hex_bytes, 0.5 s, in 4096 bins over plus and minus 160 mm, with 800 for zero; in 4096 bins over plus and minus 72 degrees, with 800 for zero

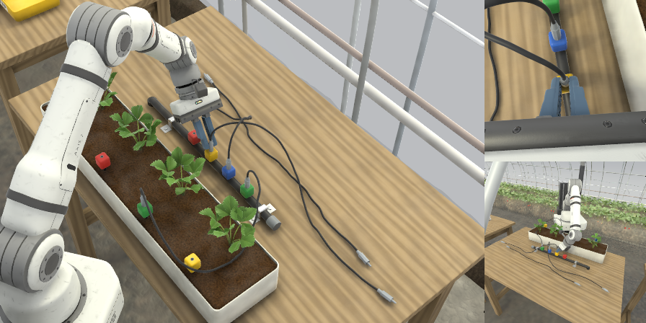R -68 1182 1048, 31 82 -49, -85 0 -53, 10. Base. Camera 1252, 1 77 64, 100 -1 0

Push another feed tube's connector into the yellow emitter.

7F980080A800800800C5C800800800
